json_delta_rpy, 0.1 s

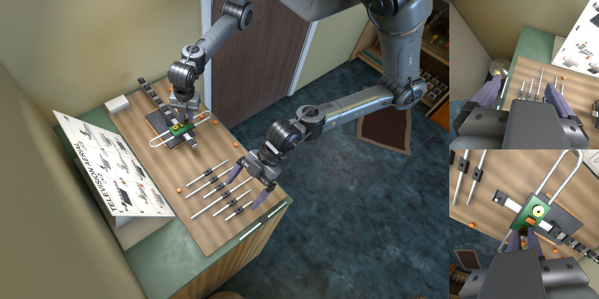R 354 -72 141, 0 0 -100, 74 -67 0, 17. L 372 297 207, 63 11 -76, 17 -98 0, 94. Base. Camera 624 539 967, -32 -43 -84, -84 54 4

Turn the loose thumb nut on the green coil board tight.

{"right": {"position": {"x": -0.8, "y": 1.1, "z": 0.0}, "rotation": {"roll": 0.0, "pitch": 0.0, "yaw": -10.8}, "grip": 0.00}}
